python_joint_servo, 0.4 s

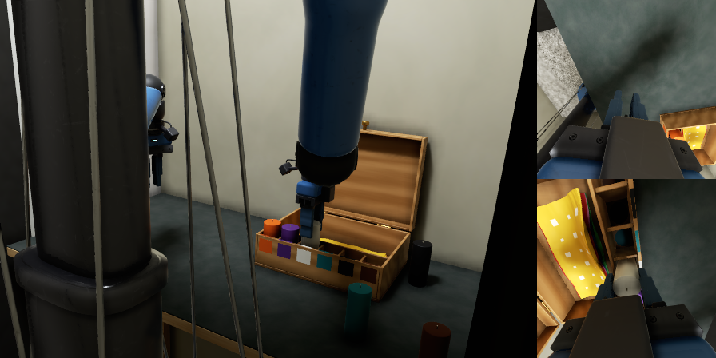R joints -26 17 74 0 -92 116, 494 -13 122, 0 0 -100, -100 0 0, 43. L joints 29 -5 117 0 -112 38, 354 366 203, 0 0 -100, 92 -39 0, 18. Torso joints 844. Base. Camera -446 -421 527, 84 47 -27, 50 -86 4
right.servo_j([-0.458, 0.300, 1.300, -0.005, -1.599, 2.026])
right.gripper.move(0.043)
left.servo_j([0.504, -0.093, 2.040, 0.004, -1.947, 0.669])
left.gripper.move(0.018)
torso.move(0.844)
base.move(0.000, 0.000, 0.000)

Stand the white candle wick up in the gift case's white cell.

right.servo_j([-0.458, 0.303, 1.262, -0.005, -1.564, 2.026])
right.gripper.move(0.034)
